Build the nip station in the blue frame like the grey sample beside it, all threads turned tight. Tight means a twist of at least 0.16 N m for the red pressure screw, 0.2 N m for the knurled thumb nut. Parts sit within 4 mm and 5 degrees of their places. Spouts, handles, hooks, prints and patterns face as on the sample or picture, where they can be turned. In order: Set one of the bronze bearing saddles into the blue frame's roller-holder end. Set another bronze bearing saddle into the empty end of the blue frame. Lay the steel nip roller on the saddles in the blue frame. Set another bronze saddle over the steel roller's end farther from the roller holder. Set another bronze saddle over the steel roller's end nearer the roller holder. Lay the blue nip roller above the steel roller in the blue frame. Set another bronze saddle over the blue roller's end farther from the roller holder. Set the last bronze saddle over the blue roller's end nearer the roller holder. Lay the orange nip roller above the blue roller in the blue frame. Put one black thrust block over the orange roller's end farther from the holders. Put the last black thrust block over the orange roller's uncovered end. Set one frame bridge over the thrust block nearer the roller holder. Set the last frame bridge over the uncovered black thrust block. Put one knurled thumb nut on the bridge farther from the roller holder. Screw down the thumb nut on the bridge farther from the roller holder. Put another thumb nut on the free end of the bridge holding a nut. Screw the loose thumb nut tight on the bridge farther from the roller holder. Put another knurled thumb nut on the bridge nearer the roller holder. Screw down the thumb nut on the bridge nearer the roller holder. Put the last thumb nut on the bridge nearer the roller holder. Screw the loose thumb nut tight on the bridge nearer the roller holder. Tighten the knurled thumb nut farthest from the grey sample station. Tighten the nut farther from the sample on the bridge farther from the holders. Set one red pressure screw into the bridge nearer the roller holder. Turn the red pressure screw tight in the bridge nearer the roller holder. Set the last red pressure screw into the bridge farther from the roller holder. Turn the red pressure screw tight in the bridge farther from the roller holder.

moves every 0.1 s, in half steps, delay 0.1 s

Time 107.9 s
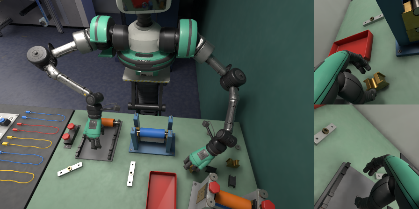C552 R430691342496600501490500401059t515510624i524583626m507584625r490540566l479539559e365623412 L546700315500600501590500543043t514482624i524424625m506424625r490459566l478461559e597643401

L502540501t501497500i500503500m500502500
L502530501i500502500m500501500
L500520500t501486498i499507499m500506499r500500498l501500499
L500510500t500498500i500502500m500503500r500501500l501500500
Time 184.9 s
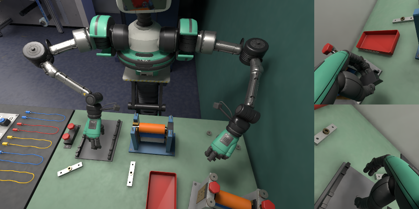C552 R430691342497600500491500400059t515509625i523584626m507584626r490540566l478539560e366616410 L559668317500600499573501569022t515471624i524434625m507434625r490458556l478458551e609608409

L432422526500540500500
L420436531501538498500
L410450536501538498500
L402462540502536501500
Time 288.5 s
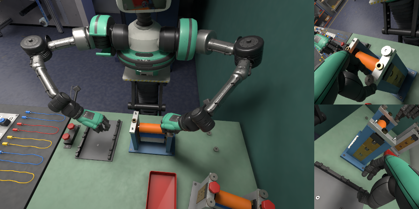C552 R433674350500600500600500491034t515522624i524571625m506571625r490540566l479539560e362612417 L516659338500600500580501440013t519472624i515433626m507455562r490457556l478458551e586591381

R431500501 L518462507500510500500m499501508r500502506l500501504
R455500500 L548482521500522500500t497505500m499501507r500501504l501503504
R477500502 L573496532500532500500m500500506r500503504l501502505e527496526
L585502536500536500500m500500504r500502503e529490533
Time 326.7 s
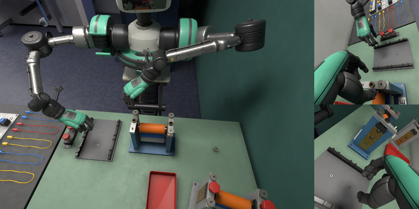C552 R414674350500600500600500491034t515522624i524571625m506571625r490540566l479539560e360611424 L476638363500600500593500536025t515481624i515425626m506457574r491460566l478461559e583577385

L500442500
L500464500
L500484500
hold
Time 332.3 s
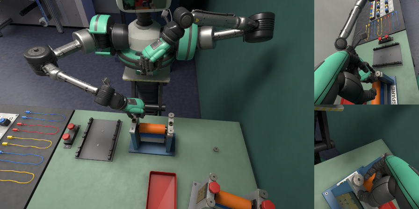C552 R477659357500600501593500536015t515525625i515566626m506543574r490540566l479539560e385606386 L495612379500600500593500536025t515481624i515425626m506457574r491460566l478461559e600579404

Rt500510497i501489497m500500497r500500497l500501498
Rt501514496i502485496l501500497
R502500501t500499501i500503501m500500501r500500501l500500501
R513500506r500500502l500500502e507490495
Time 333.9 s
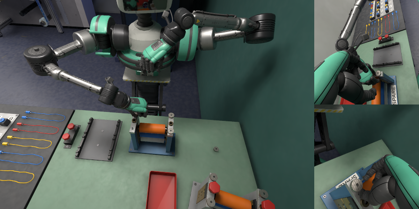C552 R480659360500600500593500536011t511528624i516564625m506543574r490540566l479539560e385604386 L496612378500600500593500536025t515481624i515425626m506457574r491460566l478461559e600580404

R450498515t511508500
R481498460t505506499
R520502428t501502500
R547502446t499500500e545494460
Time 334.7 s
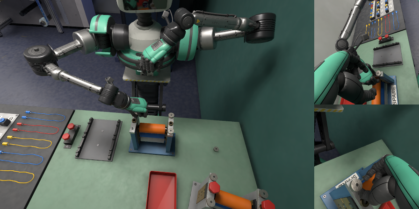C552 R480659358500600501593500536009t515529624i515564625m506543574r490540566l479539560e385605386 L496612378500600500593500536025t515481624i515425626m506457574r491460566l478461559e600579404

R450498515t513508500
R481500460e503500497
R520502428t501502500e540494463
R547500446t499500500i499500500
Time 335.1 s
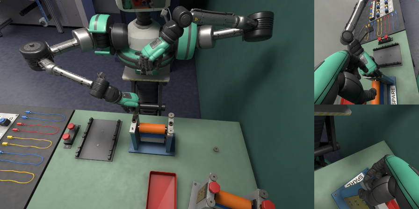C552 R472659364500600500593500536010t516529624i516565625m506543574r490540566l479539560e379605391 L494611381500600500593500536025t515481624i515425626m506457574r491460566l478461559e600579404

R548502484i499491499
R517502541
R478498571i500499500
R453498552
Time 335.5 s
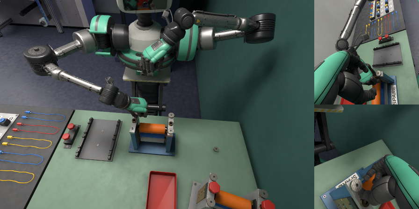C552 R480659358500600501593500536010t515529624i515565626m506543574r490540566l479539560e385605386 L496612379500600500593500536025t515481624i515425626m506457574r491460566l478461559e600579404

R450498515t513508500
R481498460e503500497
R522500429t501501500e540496463
R547502446t499500500e545496460
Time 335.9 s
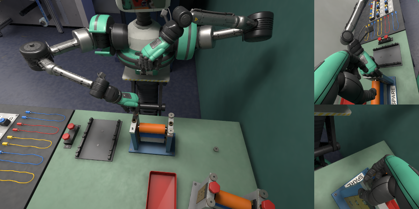C552 R471659364500600500593500536009t516530624i516565626m506543574r490540566l479539560e379605391 L494611381500600499593500536025t515481624i515425626m506457574r491460566l478461559e600580404

R548504484i499491498e529494475
R517504541e492494506
R478498571e460494534
R453496552
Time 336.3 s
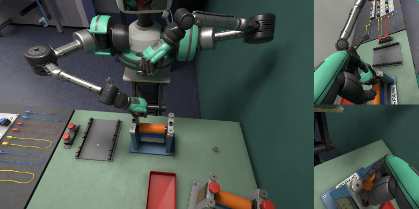C552 R480659360500600500593500536010t511528624i515564625m506543574r490540566l479539560e385604386 L496612378500600500593500536025t515481624i515425626m506457574r491460566l478461559e600580404

R451498513t512508500
R481500460
R520500430t501501500
R547500446t499500500i499500500
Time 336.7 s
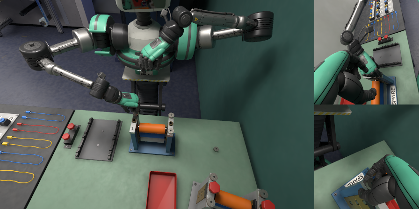C552 R472659364500600500593500536009t516530625i516565625m506543574r490540566l479539560e379605391 L494611381500600499593500536025t515481624i515425626m506457574r491460566l478461559e600579404

R550504482i499491499e535490472
R519502540e496486505
R478498571i500499500
R457498556
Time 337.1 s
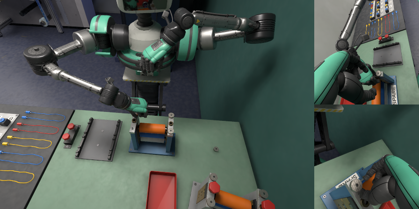C552 R480659360500600500593500536010t511529624i515564626m506543574r490540566l479539560e385604386 L496612378500600500593500536025t515481624i515425626m506457574r491460566l478461559e600579404

R459498520t513507500
R489498464t507506499
R519500429t502502500
R523502440t499500500
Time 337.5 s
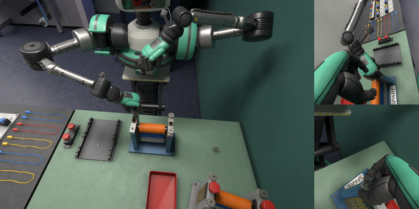C552 R473659364500600500593500536010t516529624i516565626m506543574r490540566l479539560e380605390 L494611381500600500593500536025t515481624i515425626m506457574r491460566l478461559e600579404

Ri499493499
hold
Ri500499500
hold
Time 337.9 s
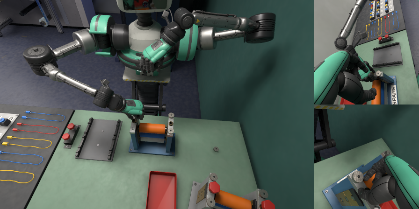C552 R476659356500600500593500536009t516530624i515564626m506543574r490540566l479539560e384606387 L495612379500600500593500536025t515481624i515425626m506457574r491460566l478461559e600579404

hold
R503498500e499490502
hold
hold
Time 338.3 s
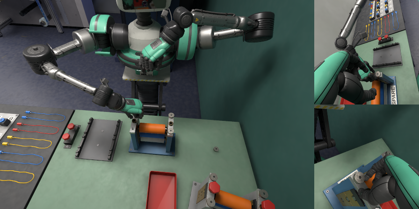C552 R476659357500600500593500536009t515529624i515564626m506543574r490540566l479539560e384605387 L495611380500600500593500536025t515481624i515425626m506457574r491460566l478461559e600579404

hold
R500500503
hold
R503500505t500495500i500505500
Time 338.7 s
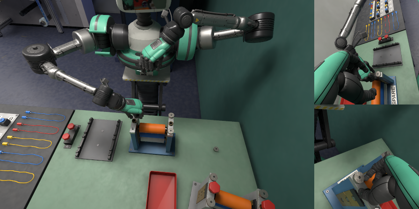C552 R476659357500600500593500536009t515529624i515564626m506543574r490540566l479539560e384605387 L495611380500600500593500536025t515481624i515425626m506457574r491460566l478461559e600579404

R505500512i500506500
R503500521
R496500526
R492500522
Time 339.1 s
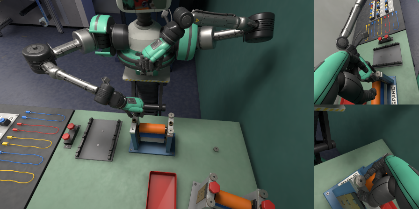C552 R477659359500600500593500536016t515525625i515569626m506543574r490540566l479539560e383605387 L495612379500600500593500536025t515481624i515425626m506457574r491460566l478461559e600579404

hold
hold
hold
hold
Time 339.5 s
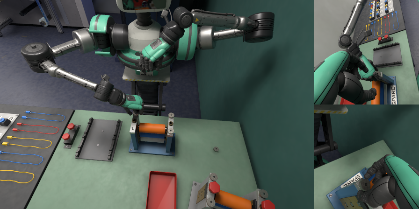C552 R475659362500600500593500536017t515525624i515570626m506543574r490540566l479539560e382605389 L495611380500600500593500536025t515481624i515425626m506457574r491460566l478461559e600579404

hold
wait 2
R498500499
hold
hold
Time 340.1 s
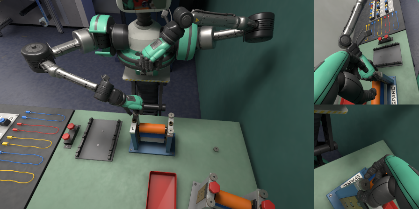C552 R476659362500600500593500536017t515525624i515570626m506543574r490540566l479539560e382605389 L495611380500600500593500536025t515481624i515425626m506457574r491460566l478461559e600579404

hold
R500498500500502500500t500506500i500494500
Rt500512500i501488500
R500498500500502500500t500504499i500494499
R500500500500504500500t501512496i502487495m500500498r500500498l500500498
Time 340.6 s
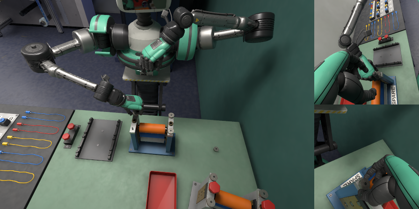C552 R475659362500600500594500535011t515529625i516566626m506543574r490540566l479539560e382605389 L495611379500600500593500536025t515481624i515425626m506457574r491460566l478461559e600579404

R500502500500506500500t503525490i504475489m500500497r500500497
R499500502500508500500t504533486i505469485m500500497l501500497
R499498502500514500500i504470486m500500497r500500497
R499498502500520500500i504469486m500500497r500500497l501501497
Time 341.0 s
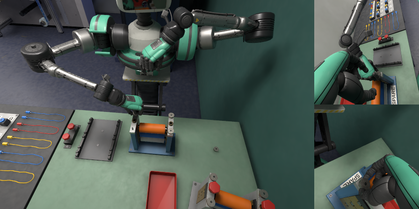C552 R475659362500600500595500531008t514530624i517564625m506543571r490540563l479539558e381605389 L495611379500600500593500536025t515481624i515425626m506457574r491460566l478461559e600579404

R499498502500526500500m500500497
R500498503500530500500t507531487m500500497r500500497l500500498
R500498503498530499500m500500497l500500498e487480518
R500498503498528499500m500500497r500501497l500500498
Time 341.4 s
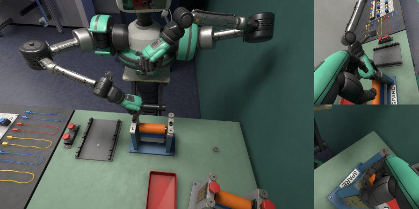C552 R475659362500600501599500513008t513531624i516564625m506543568r490540560l479540555e378603392 L495611379500600500593500536025t515481624i515425626m506457574r491460566l478461559e600579404

R499498504500518500500
Rm500501497l500501498
hold
Rr499501499
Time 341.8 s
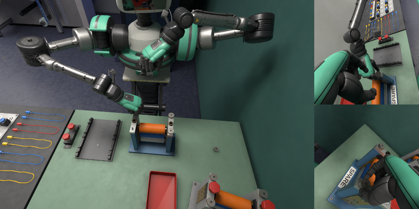C552 R476659362501600500600499500008t514531624i516564625m506544565r490541558l479540552e377601394 L495611379500600500593500536025t515481624i515425626m506457574r491460566l478461559e600580404

R500498503500502500500
R500498503499514502500
R500498503499526502500t507532486i505470486m500501500r500501499l500501499
R500498503500532500500
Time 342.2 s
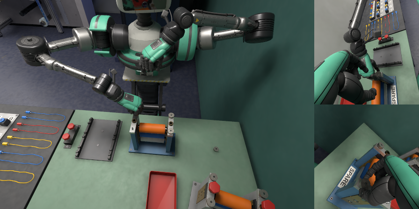C552 R476659362500600500600500495009t514531624i516564625m506544563r490542557l478541551e376600395 L495612379500600500593500536025t515481624i515425626m506457574r491460566l478461559e600580404

R502498501500530500500
R502498501500518500500
hold
hold
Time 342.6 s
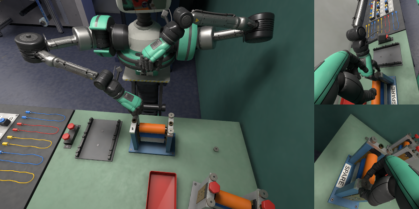C552 R476659362500600500597500476009t516531624i515564625m506545563r490542556l478542551e376598396 L495611379500600500593500536025t515481624i515425626m506457574r491460566l478461559e600580404

R500498503500514500500
R502498501500528500500
R502498501499534502500
R502498501499532502500
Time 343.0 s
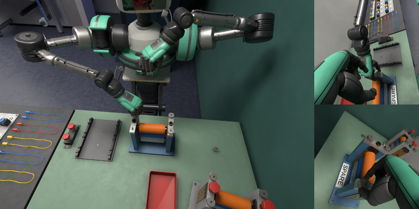C552 R476659362500600500594500466009t516531624i515564625m506545563r490542556l478542551e375597397 L495612379500600500593500536025t515481624i515425626m506457574r491460566l478461559e600580404

R502498501500520500500
hold
hold
R501498498499514502500
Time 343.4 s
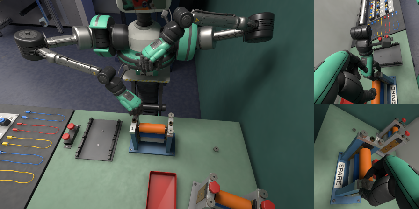C552 R476659362500600500588500452009t514531624i515564625m506545563r490542556l478542551e375596397 L495611379500600500593500536025t515481624i515425626m506457574r491460566l478461559e600580404

R501498498499528502500e505486497
R501498498498534499500
R501498498498532499500
R501496498500520500500
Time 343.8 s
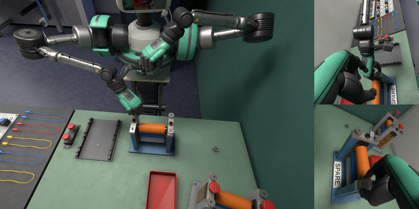C552 R476659362500600500579500439009t513530624i516564625m506545563r490542556l478542551e376594397 L495611380500600500593500536025t515481624i515425626m506457574r491460566l478461559e600580404

R501496498500508500500
Rt511532486i505470487r500501500
hold
R501498498500504500500
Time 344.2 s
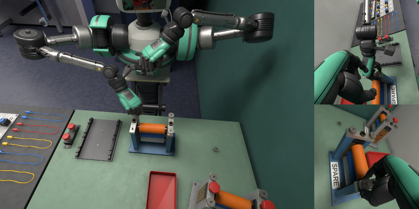C552 R476659362500600500573500432009t512530624i516564625m506545563r490542556l478542551e377594396 L495611379500600500593500536025t515481624i515425626m506457574r491460566l478461559e600580404

R501498498500516500500
R500498500499526502500
R500498500499532502500
R501496498500532500500e517486486
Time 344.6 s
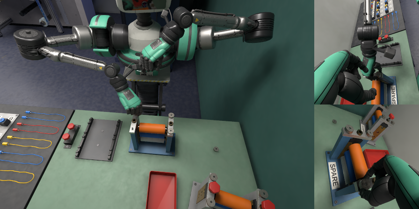C552 R476659362500600500566500425010t513530624i516564625m506545563r490543556l478542551e378594395 L495611380500600500593500536025t515481624i515425626m506457574r491460566l478461559e600580404

R497496497500522500500
hold
hold
hold
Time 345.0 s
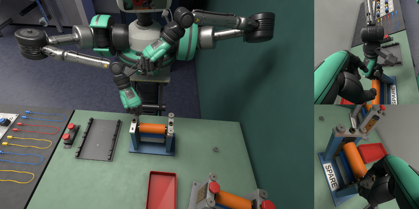C552 R477659363501600500554500416007t518533623i516563625m506545563r490543556l478542551e380592393 L495611380500600500593500536025t515481624i515425626m506457574r491460566l478461559e600579404

R498500499500500500500t503529487
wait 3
R500500500500500500500
hold
hold
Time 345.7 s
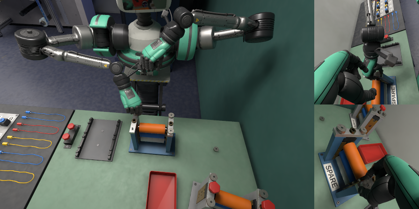C552 R477659363501600500555500416006t517533623i516563625m506545563r490543556l478542551e381592393 L495611380500600500593500536025t515481624i515425626m506457574r491460566l478461559e600580404

hold
R500500500
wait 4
R498498499t502517494i502484494
R495496496500502500500t500502500i500498500
R494496495499504502500t500499500i500501500
Rt500499500i500501500
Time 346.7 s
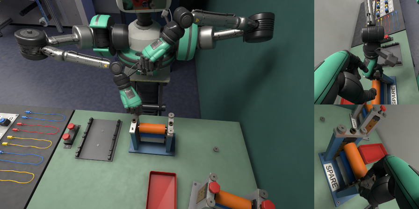C552 R477659363501600500555500416007t517532623i515563625m506545563r490543556l478542551e380592393 L495611380500600500593500536025t515481624i515425626m506457574r491460566l478461559e600580404

Rt500499499i500501499
Rt500499499i500502499
Rt500498500i500503500
Rt499498500i500502500
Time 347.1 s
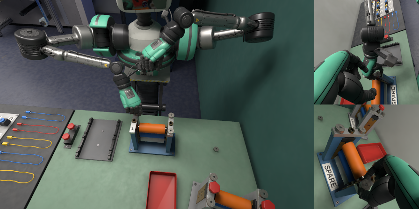C552 R477659362500600500554500416012t517529624i516566625m506545563r490543556l478542551e381592393 L495611379500600500593500536025t515481624i515425626m506457574r491460566l478461559e600580404

hold
Rt499498500i500499500m500499502r500499502l500499501
Rt499498500m500498506r500497503l500499503
Rt499498501i499500501m500498507r500498506l501498506
Rm500499507r500499505
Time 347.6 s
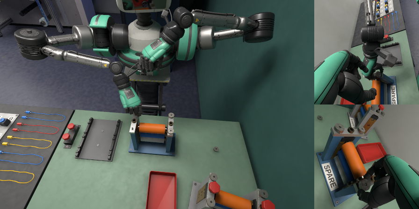C552 R477659362500600500553500416015t516526624i516568625m506544565r490542558l478541552e380592393 L495611379500600500593500536025t515481624i515425626m506457574r491460566l478461559e600580404

R500500500502490501500t499497500i499503500m500500505r500500504l500500503
R498500499502470501500m500500502r500499503l500500502
R496500499501450498500i500502500m500500502r500500502
R496500502503434500500t500499500r500500502l500500502
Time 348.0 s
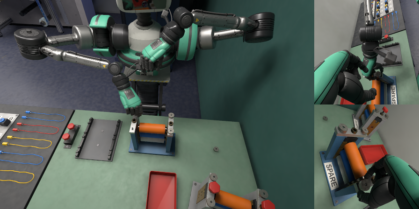C552 R477659362499600500562500421018t515523624i515570625m506543572r490540563l478540557e379593394 L495611379500600500593500536025t515481624i515425626m506457574r491460566l478461559e600580404

R497500500500426500500m500501502r500500502
R500500497498422499500l500500501
R500498497501422498500l501499501
R500498497501430498500e509542481
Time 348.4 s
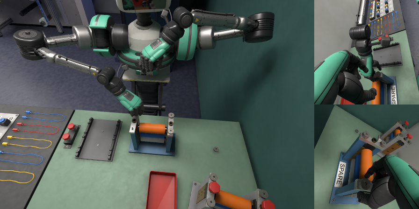C552 R476659362500600500593500463020t515522624i515571626m507544574r490540566l478540559e376596397 L495611380500600500593500536025t515481624i515425626m506457574r491460566l478461559e600580404

R500500500501442498500
R499500502501464498500
hold
hold
